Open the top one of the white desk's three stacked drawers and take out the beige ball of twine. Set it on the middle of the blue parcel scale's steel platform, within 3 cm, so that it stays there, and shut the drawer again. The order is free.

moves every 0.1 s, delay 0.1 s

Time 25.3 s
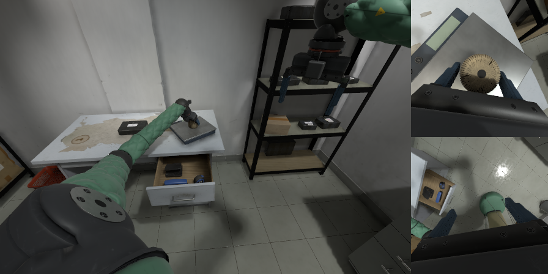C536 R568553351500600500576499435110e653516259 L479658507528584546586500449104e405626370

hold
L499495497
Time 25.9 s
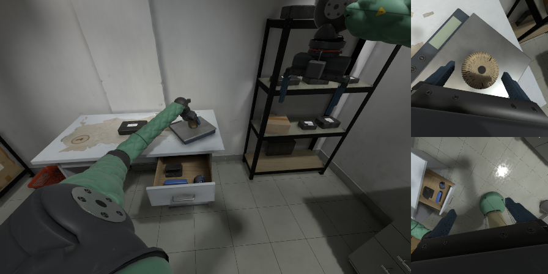C536 R568553351500600500576499435110e653516258 L477653504528584546586500449105e399624368

L491467461
L496476451500501500460
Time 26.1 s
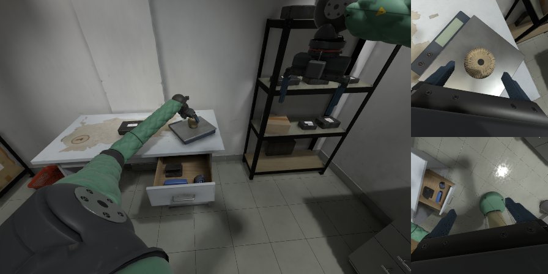C536 R568553351500600500576499435110e653516258 L475645498528584546586500449105e392622365

L499490445502502502460
L499501445504503504460
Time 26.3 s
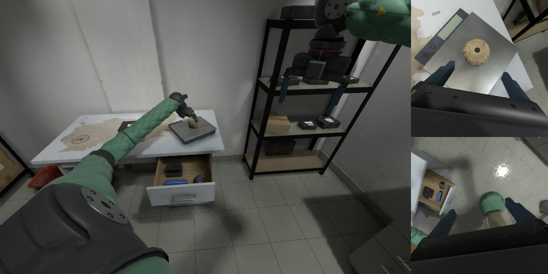C536 R568553351500600500576500435110e653516259 L474641487527584547586501448093e383621360

L498508445507504506460
L497510445509506507500
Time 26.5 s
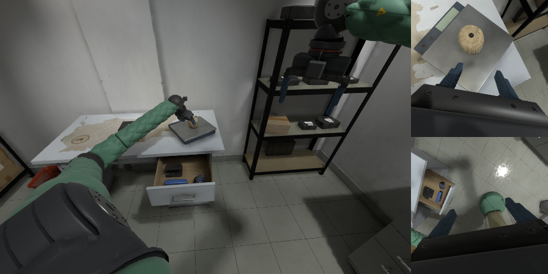C536 R568553351500600500576500435110e653516259 L474642476526583550584506447065e375619354

L496512445510507509500
L495513444511507510500
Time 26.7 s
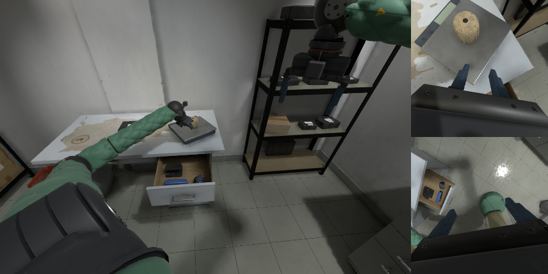C536 R568553351500600500576500435110e653516259 L474645465523581554581514444042e367617348

L495512445512507510500
L495511446512508509500
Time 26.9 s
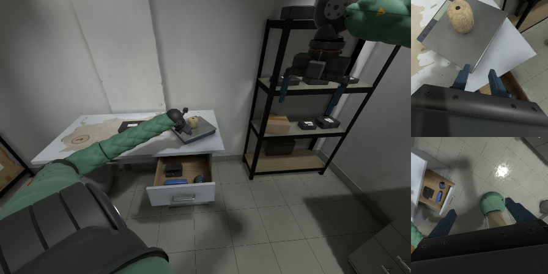C536 R568553351500600500576500435110e653516259 L472648454520577560577526441042e361617341

L495512447511508509500
L495512445512507510500
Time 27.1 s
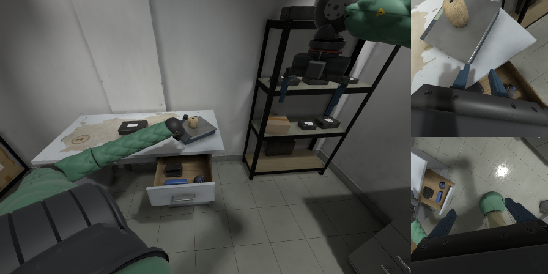C536 R568553351500600500576500435110e653517259 L471650443519573566571535440042e355617334

L496511447512507510500
L496512446512507510500
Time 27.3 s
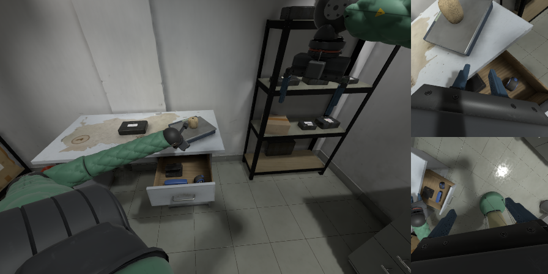C536 R568553351500600500576500435110e653517259 L470653432517568571566546440042e351620326

L496513448512507509500
L496514446512507510500
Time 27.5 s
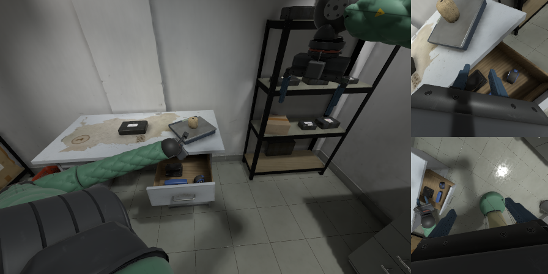C536 R568553351500600500576500435110e653517260 L469656421517563576559555441042e348622317

L496514447512507510500
L497516448512508510500
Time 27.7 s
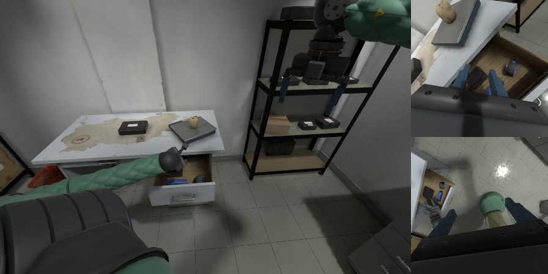C536 R568553352500600500576500435110e653517260 L468659410517557580551564443042e346625308

L497519449513508510500
L497520451513507510500
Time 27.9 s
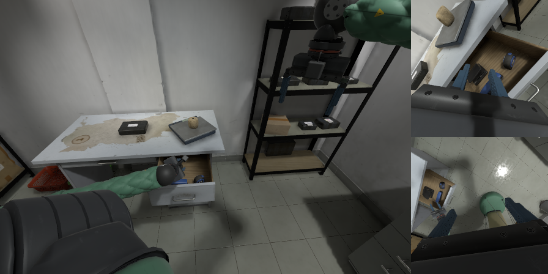C536 R569553352500600500576500435110e653517260 L468663399518551584543573447042e343627298

L497523451513507510500
L497527452513508511500
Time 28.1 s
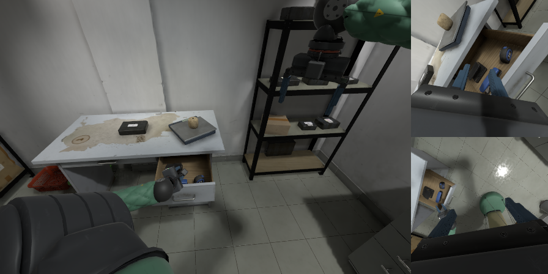C536 R569553352500600500576500435110e653517260 L467667390518545588535580452042e342630287

L498531456513508511500
L498536461513508510500
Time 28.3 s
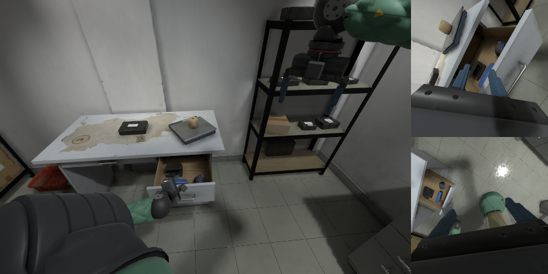C536 R569553352500600500576500435110e653517260 L466674380520538590526587458042e342632276

L498543468513508510500
L499545476513508509500
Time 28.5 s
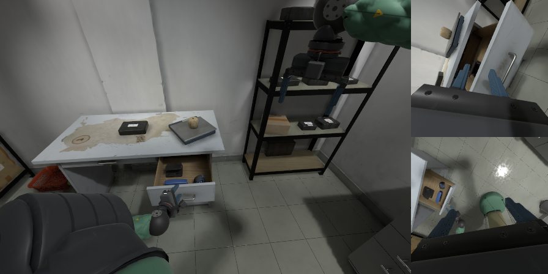C536 R569553352500600500576500435110e653517261 L466682373523531592517592465042e344636266

L502546485512507509500
L504544494510506508500
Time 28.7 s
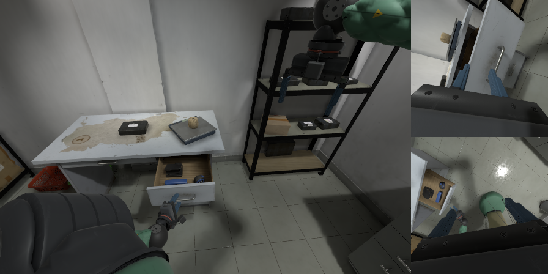C536 R569553352500600500576500435110e653517261 L466692368526524594509596473042e348640259

L508530512506504505500
L510518526503502503500
